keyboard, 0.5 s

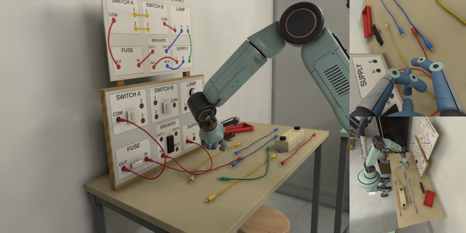R 145 340 995, 28 72 63, -34 69 -64, 26, tips 0 28 102, 15 9 146, -15 9 146. Base. Camera 425, -1 21 98, 100 6 0

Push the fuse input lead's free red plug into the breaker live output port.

> d47 f31 w16 e21 l1 x1
